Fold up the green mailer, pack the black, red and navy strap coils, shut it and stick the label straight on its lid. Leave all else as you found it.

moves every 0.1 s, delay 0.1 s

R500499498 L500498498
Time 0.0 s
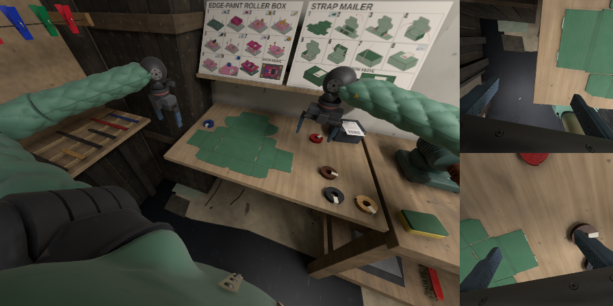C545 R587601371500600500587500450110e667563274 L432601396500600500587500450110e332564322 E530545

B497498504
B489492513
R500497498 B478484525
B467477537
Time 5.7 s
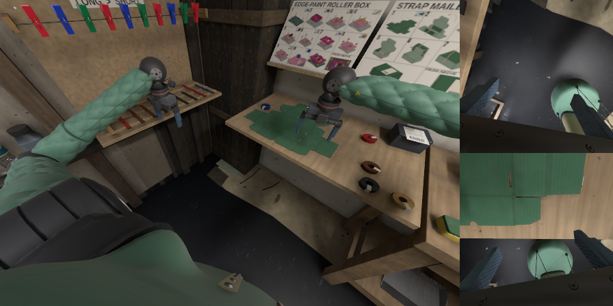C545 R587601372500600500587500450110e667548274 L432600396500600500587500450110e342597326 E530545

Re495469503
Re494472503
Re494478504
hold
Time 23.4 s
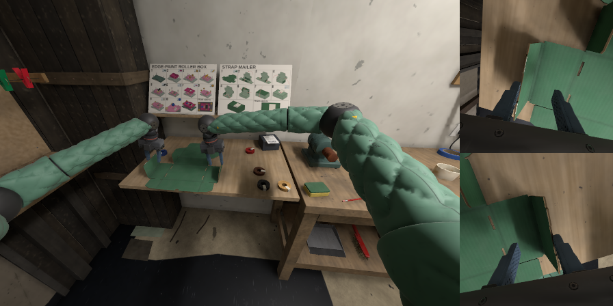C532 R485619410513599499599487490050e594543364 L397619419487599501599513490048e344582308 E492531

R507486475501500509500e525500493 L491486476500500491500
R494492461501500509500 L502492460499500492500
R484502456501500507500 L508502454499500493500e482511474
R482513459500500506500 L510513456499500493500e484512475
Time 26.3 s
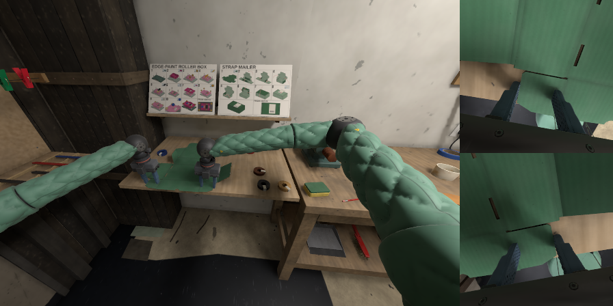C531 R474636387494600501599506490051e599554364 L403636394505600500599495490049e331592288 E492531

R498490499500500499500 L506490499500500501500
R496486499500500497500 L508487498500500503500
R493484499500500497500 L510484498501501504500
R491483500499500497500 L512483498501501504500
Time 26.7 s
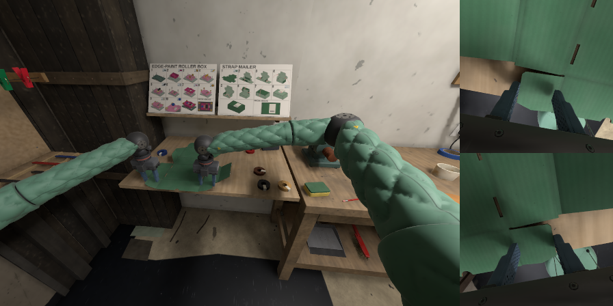C532 R474631387500600500599500490052e596550365 L403631394500600500600500490050e331590290 E492531

R488483500499500496500 L515483498500500504500
R486486500500500496500 L517486498500500504500
R484488501500500497500 L518489498500501503500
R484491501500500498500 L518492498500501503500
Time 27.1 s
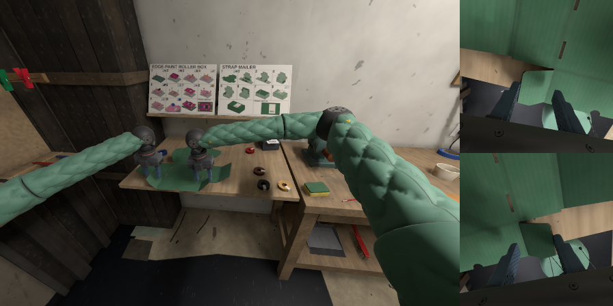C531 R469625388508600499599492490052e587546367 L408624394492600501599508490050e334587296 E492531

R484494501500500498500 L518495498500500503500
R486498501500500503500 L517498498500500497500
R487500500501500512500 L516500498499501487500
R487504500502500519500 L517503497498501481500
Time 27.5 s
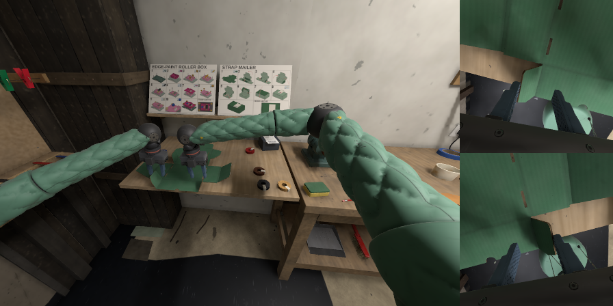C531 R464621388508600499599492490051e582544368 L413621393492600501599508491049e336587299 E492531

R484508501502500521500e522525498 L520507497498501480500
R481513501502500522497 L521512497497500479500
R481518501502500522500 L519517498497500478500
R482524501501500522495 L517523498497500478495
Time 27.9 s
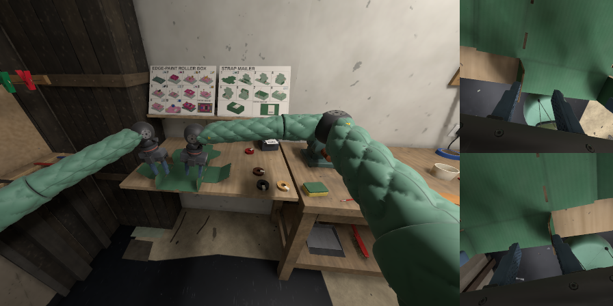C531 R456619390481598503598519490047e589550368 L419620394518598499598482490047e334592298 E492531

R485530501501500521496 L515528498497500479495
R490533501501500518495 L511530498497500481495
R492512499502500515500 L510512497499500485495
R497505495502500510500 L509505494500500491500
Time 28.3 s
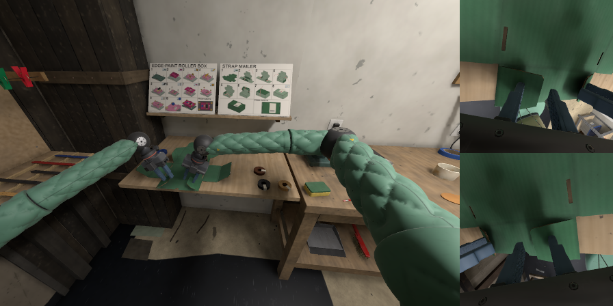C532 R451629389454589504588546491036e600566363 L426629391547588495588453492036e335603287 E492531

R500504495502500505500 L506504494501500496500
R500504497 L503504497
R499503500
hold
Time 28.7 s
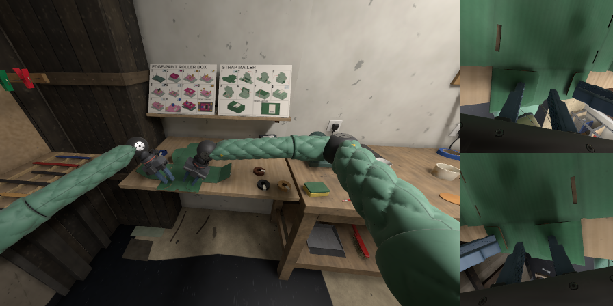C531 R450631389450587506586550492036e601569364 L427631391550587496586450491036e334605288 E492531

hold
R501487501 L500485501500500501500e503493509
R503471501500500499505 L498467501500500503505e501483512
R506458501499501496500 L497455498502502505500
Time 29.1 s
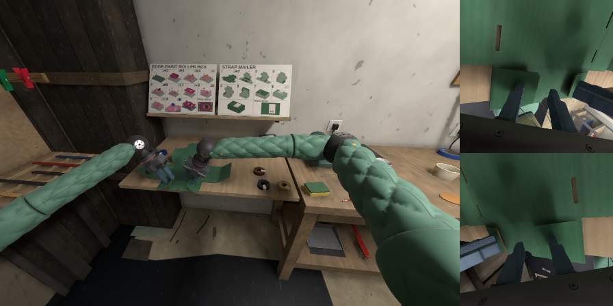C532 R450628389451587505586550491036e601568363 L427627391549587495587451491036e335604288 E492531

R508458500498503494511 L498457492503504507500
R508468506498508494500e492477503 L499471486506509508500e503490509
R510484512497513495506e492485502 L501488482508513508505e498492501
R511493517496516496500e493492502 L501496479509515508500e496494497
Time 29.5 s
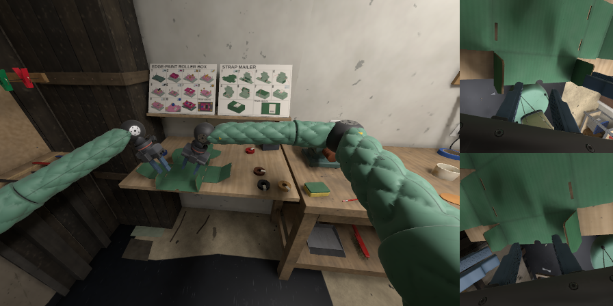C531 R453614391458591506589542483053e600557364 L426613388539592497590461480046e333595290 E492531

R511496518495517496506 L501497478509516508500e495495495
R511496518495517496500 L502499478509516508500
R511496518496517497507 L504498479509516507500
R512496517496518497500 L507499482509516507500
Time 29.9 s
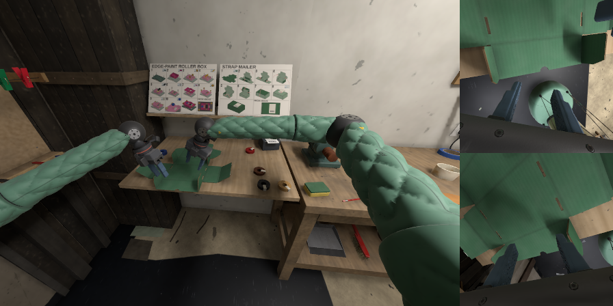C532 R457612399465593509584535458066e599552364 L426613379528596502586476455046e330592287 E492531

R512496517496517496506 L511502486509515508500
R511496517496517496500 L517504491509516508500
R511496518496517497505 L520506494509516507496
R510497518496517497500 L521506495509516507500
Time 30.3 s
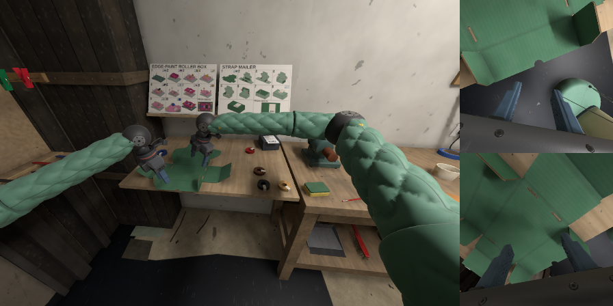C531 R462611407473596511572528436077e598550364 L431614374519598510575492434046e330591287 E492531

R510498517496517496500 L521506495509515508495
R508499517496517496500 L522506495509516508497
R507501518496517496500 L521507495509516507495
R506503519496517496500e480501505 L521507495509516507500
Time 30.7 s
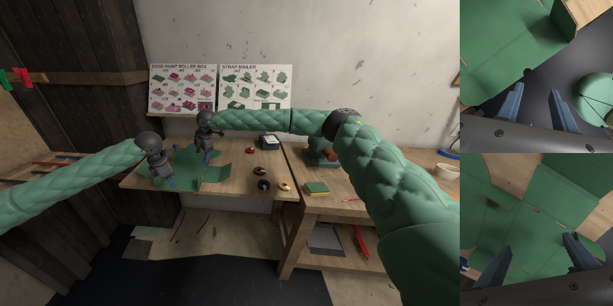C532 R465611416482598511552519417077e593547365 L440618372511597520554512417036e333593292 E492531

R505504519496517497503e479500505 L521506495509515508497
R504504519496517497500 L521506495509515508500
R505504519496517496500 L521507495509516507497
R505503518497517496500 L520506496509516507500
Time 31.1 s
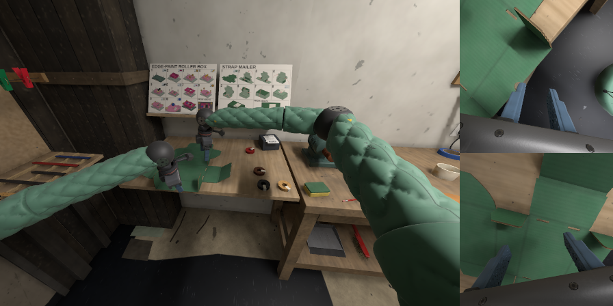C532 R467613424489599508533511406080e589546366 L448621370506595530535526410030e336594295 E492531

R505503519497517497500 L521506495510516508497
R506503519496517497500 L521506495510516508500
R505504519496517496500 L522507495509516507497e508502509
R504504519496517496500 L521507496509515507500
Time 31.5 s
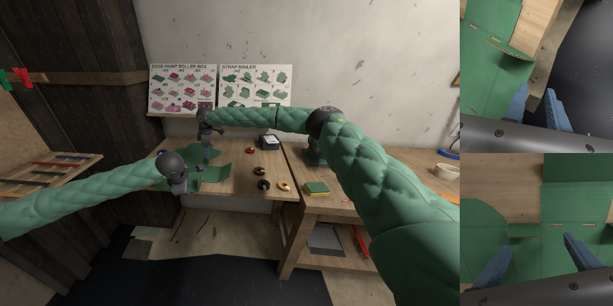C532 R469615433496600503506504400080e580547367 L457625368504590543506543410024e340595300 E492531

R505504518496516497500 L520506495509514507500
R504502510498510498500 L513503496505509504500
hold
hold
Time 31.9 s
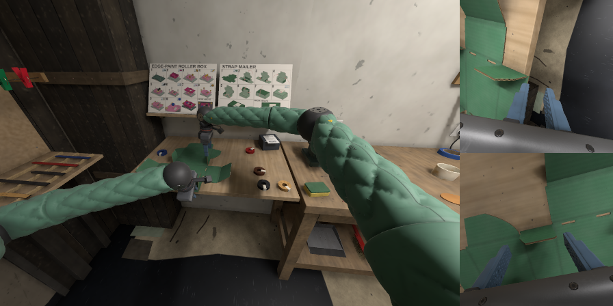C532 R470617438500600500490500400080e576548368 L463627367505587550491550414024e342595302 E492531

L501498499500500500500
L501499499
hold
hold
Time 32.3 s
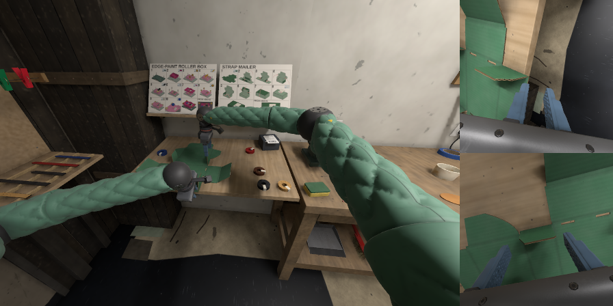C532 R470617438500600500490500400080e576547368 L463627367505587550491550414024e342595302 E492531

L502499499
R501498499
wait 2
L501499499
R501511499 L501504503
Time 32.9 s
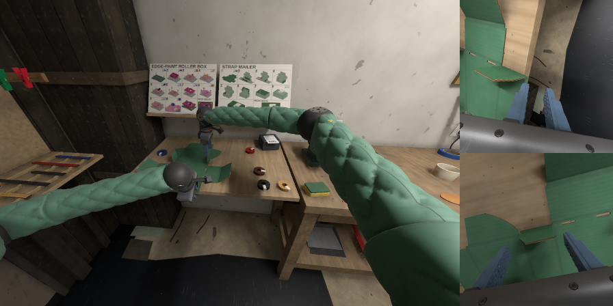C532 R470617438500600500491500400080e576547368 L463627367505587550491550414024e342595302 E492531

R502532498 L502513511
R502539497 L502514515
R501522496 L502507513
R500503493 L502497509502500500500
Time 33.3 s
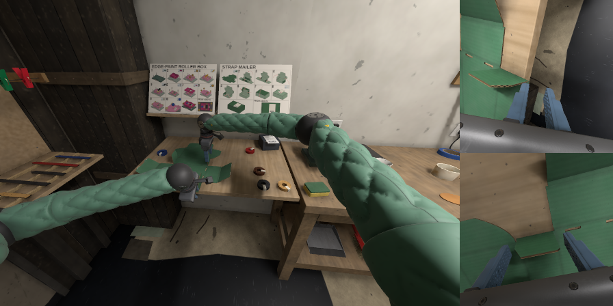C532 R470627438500600500491500400080e575553369 L463631371505587549491550414024e343597302 E492531

R501491490 L502490507504500500500
R501487489 L502486508505500500500
R500487489 L502485511506500500500
R500488488 L502486514506499499500
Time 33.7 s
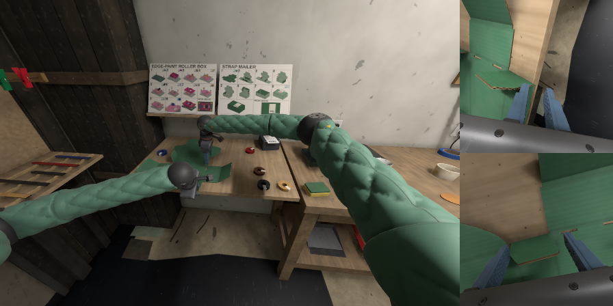C532 R470627435500600501490501400081e577552368 L464629375505585553491553416023e344597303 E492531

R500488487 L502487515506499499500
R499488485499500500497 L502489517506500500500
R499490485 L503491518506500500500
R499491485499500500495 L503493519507500499500
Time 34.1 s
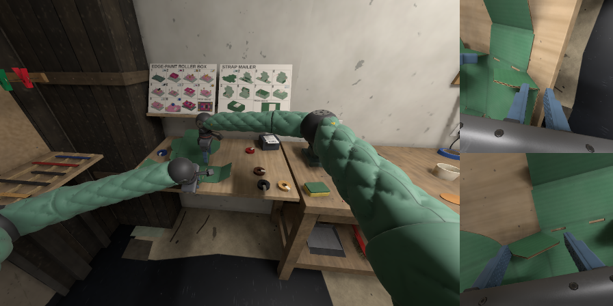C532 R469622431500600501490501400081e579549368 L464624381506580560492560420023e344596305 E492531

R499493484 L503494519507500499500
R499495484498500500495 L503497520506500500500
R500497485 L503499520506500500500e505502505
R500499485498499501495e497502501 L503501520506500500500
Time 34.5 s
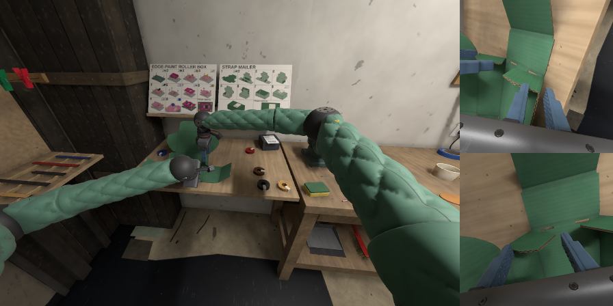C531 R469619426500600502490502401073e581547368 L465621388507574567493567427024e345596306 E492531

R500501485 L503503520505500500500
R499502485498500500500 L502505517504500499500
R499504484 L502505512503500499500
R499505483 L501504507
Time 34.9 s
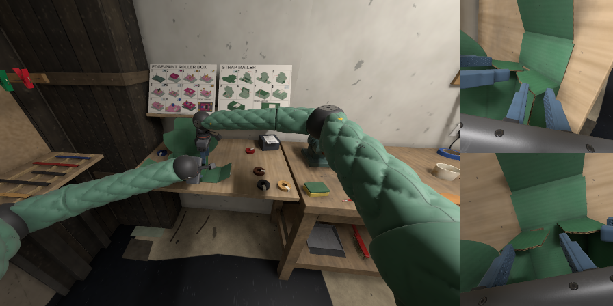C531 R468618420500600501490501400068e582545367 L465621397508567574493574433026e347597307 E492531

R500507482 L501503504
R500508485499500500495
R500507490501500500500
R500505495501500500495
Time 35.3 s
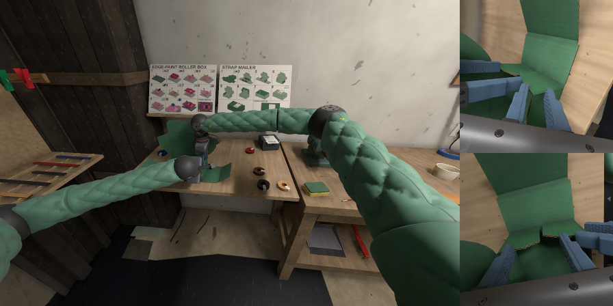C531 R467619415500600502490502401067e584545368 L465621398508567574493575434025e347597308 E492531

R500506496500500500496
hold
R501505498499500500500
hold
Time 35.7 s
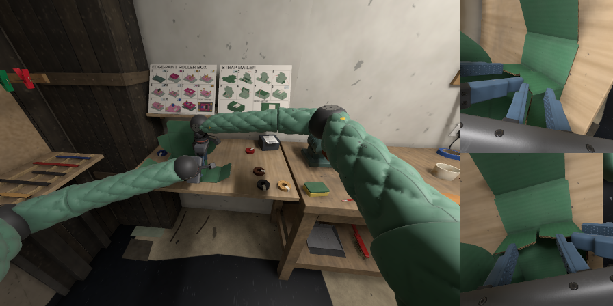C531 R467619414500600503490503401058e584545368 L465621398508567574494575434025e347597308 E492531

hold
hold
L501498500500500501506
L500493497499499500504
L494485488498498498500
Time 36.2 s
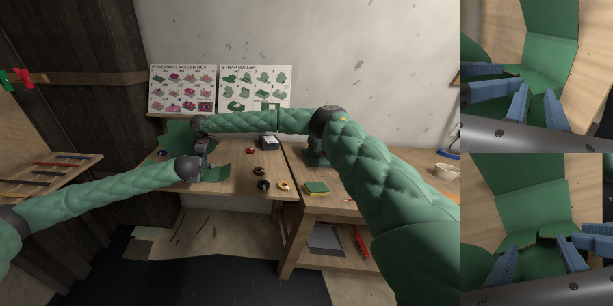C531 R467619414500600503490503400058e584545367 L465621398507567574493574434024e347597308 E492531

L486480480496496497495
L475484481492492494500
R501505498500500500496 L469491488490489492495
L465495493489488491500
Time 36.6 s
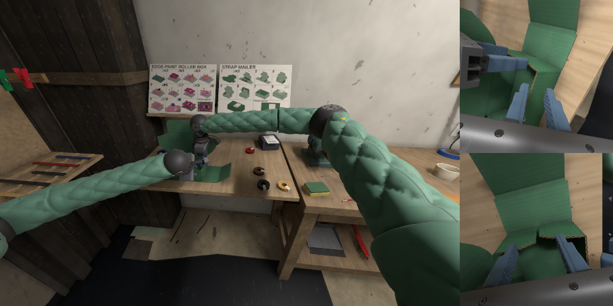C531 R467619414500600503490503400058e584545367 L457614391506572569504569427020e342594303 E492531

L465495493488488491495
L465495493488488491500e483493481
R501505499 L464495493488488490495
L465495493489488490500
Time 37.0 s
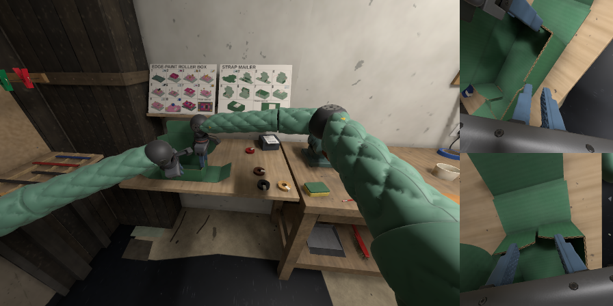C531 R467619413500600502490502400054e584545367 L442613389505582557526554420009e335592295 E492531

L465496493489488491497
L466496496489489491500
L466496499488488491497
L468497504488488491500
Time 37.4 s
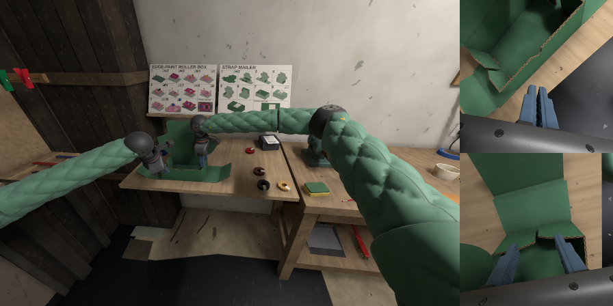C531 R467619414500600502490502400054e585545367 L425612387510590542550532419000e327589284 E492531

L468498509489489491500
L469499513489489491500
L469500516488488491500
L469499517489488491500e502500504
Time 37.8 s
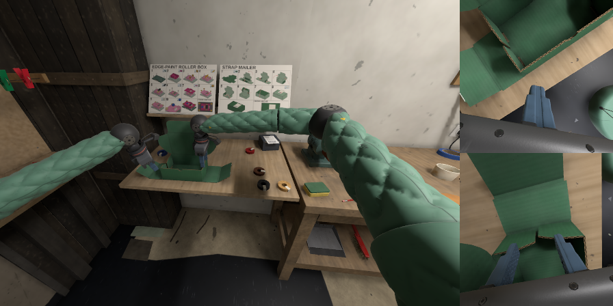C531 R467619414500600502490502400054e585545367 L413612391516594530564513424000e325589281 E492531

L469499517489488491500e503499506
L469499516489488491500e504500507
L469499517489488491500
L469499517489488491500
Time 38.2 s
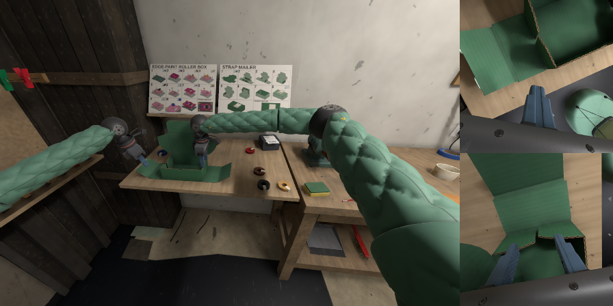C531 R467619413500600502491502400054e585545367 L398612400526595516578489438000e326587282 E492531

L469500517489488491500
L471501517489489491500
L472502519489488491500
L476505522489488491500
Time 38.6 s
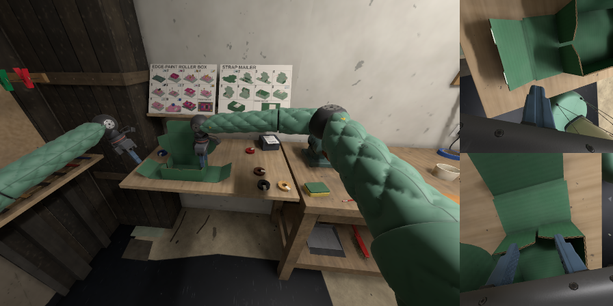C531 R468619413500600502491502400054e585545367 L384613408538592505584468456000e328588286 E492531

L480508525489488491500
L484511526489488492500
L486513528489488492500
L487514529489488491500
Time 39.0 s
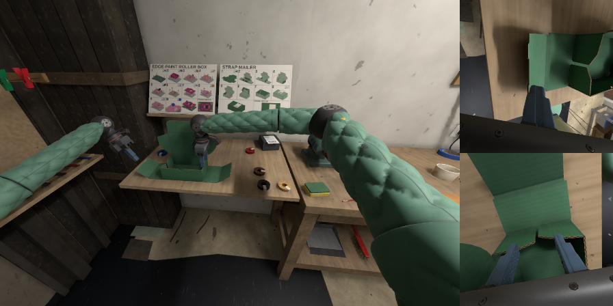C531 R468619413500600502491502400054e585545367 L377617417548588498585453475000e333590293 E492531

L488513527490489492500e528501535
L493508516494493495500
hold
hold
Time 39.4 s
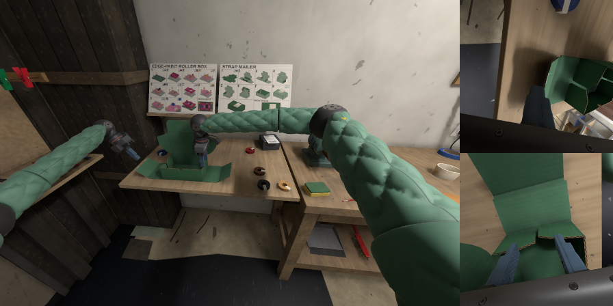C532 R468619413500600502491502400054e585545366 L373622426557582494581442492000e341590302 E492531

L501497499
L501501500
L504514500
L508527499500499500500
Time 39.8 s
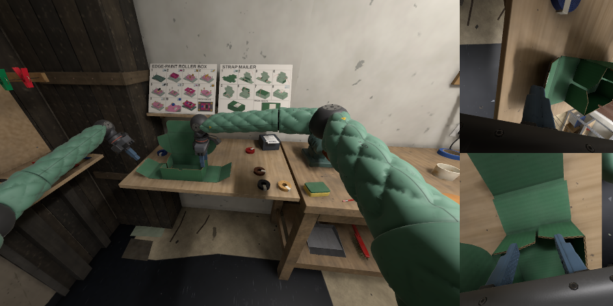C532 R468619413500600502491502400054e585545367 L373623427557582495582443492000e341591303 E492531

L515526498
L521515497
L522498497500500498500
L519484497499500495518
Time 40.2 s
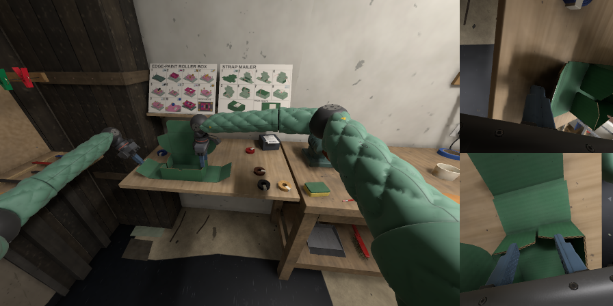C532 R468619413500600502491502400054e585545367 L379632426558582495581442493000e342596302 E492531

L517476498499500492500
L518477497499500490540
L520481497499500486538e510506508
L522486497499500483521
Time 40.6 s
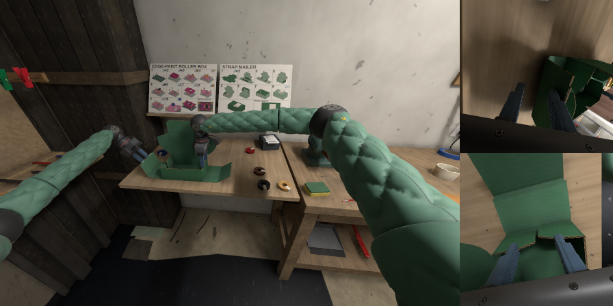C532 R467619413500600502491502400054e585545367 L386624425567574494573432494047e343597302 E492531

L522492497499499483500
L524496497500498484504
L524497497501497484500
L525497497502496486495
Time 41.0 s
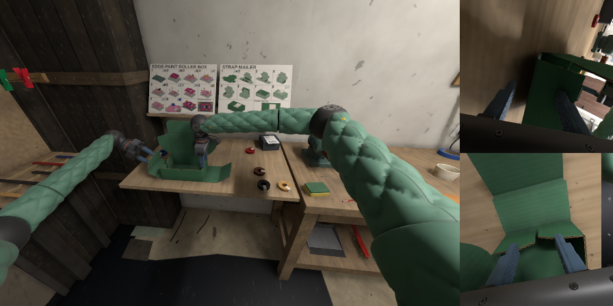C532 R467619413500600502491502400054e585545367 L396621424583555495555416495060e345604301 E492531

L528496497504492491500
L531494497507488498493e494515484
L531492496507488506497e491503487
L530490496506491512500
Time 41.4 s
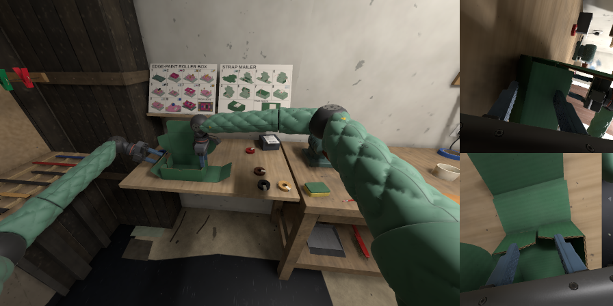C532 R467619413500600502491502400054e585545367 L407620424588547510547412496053e344612294 E492531

L527490497506495516500
L524494497505496518500
L516497498504497518500
L509498498504498519500
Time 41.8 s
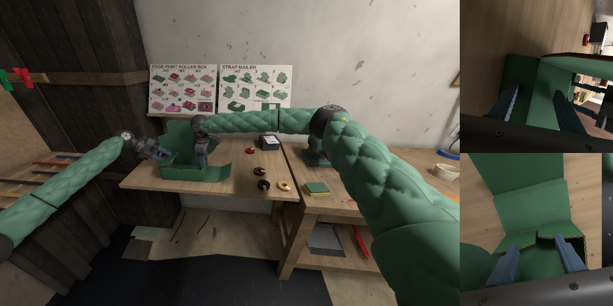C531 R467619413500600502491502400054e585545367 L418617423573564521567426494053e339607292 E492531

L505499499505498519503
L504500499505498520500
L504502499504498519500
L504502499504498518500e504485513
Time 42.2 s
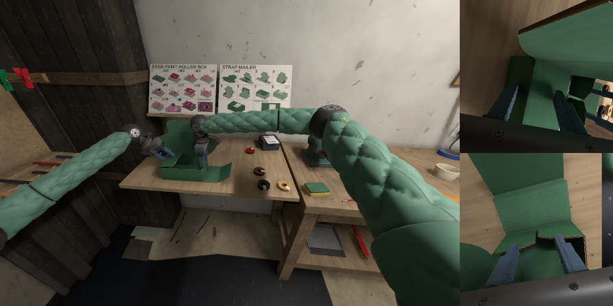C531 R467619413500600502491502400054e585545367 L420618423549582529587451492056e338598296 E492531

L503503499505498518500
L502503499507498517495
L501505499510497515500
L501506499513497512493
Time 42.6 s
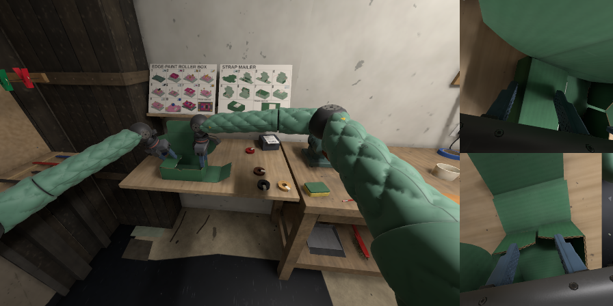C531 R467619413500600502491502400054e585545367 L420620423527588540596474492051e337593297 E492531

L500507499513498511500
L501509499511499512500
L501511499509499513500
L501514499507499512493
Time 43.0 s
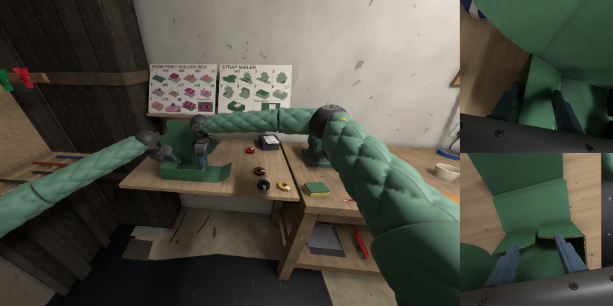C531 R467619413500600502491502400055e585545367 L420623423513583554599490491049e336594295 E492531

L499513499503500508500
L497514500500500503493
L495510500
L495507500500500500493
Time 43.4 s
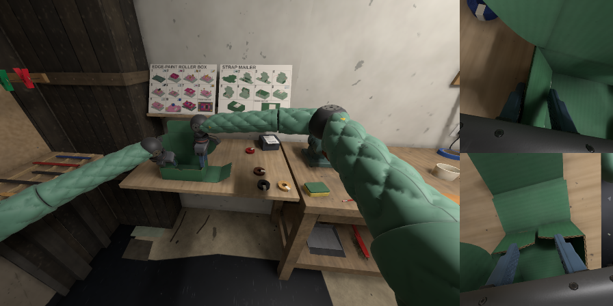C531 R467619413500600502490502400054e585545367 L418628423505582557600500491035e336596295 E492531

L494503500
L493502500500500500493
hold
L497500500499500500493
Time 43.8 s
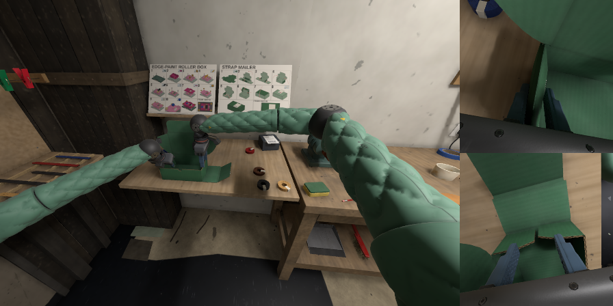C531 R467619413500600502490502400054e584545367 L417630423505582558600500491023e335597293 E492531

hold
L499499500500499501493
hold
L500499500500500500494
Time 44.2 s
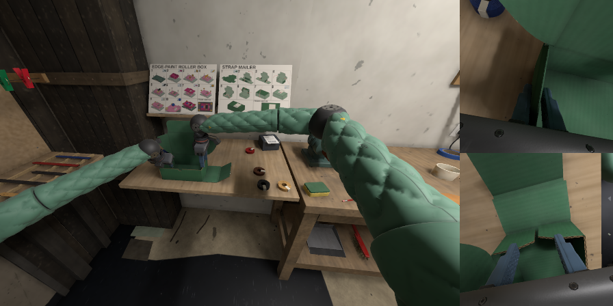C531 R467619413500600502490502400054e584545367 L416630423505582557600500491015e335596293 E492531

hold
L500499500500500500495
hold
hold
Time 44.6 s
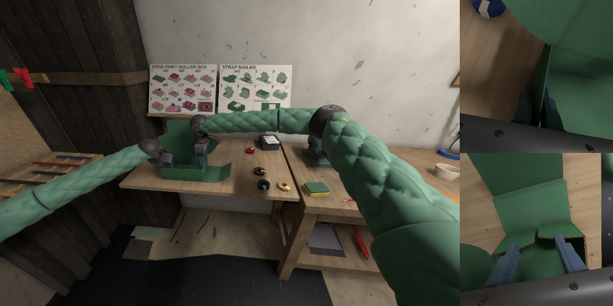C531 R467619413500600502490502400054e585545367 L416630423505582557600500491012e335596293 E492531

L502499500500500501496
L501499500500500501496
L500500500e502500503
L498501500500500500497e501499502
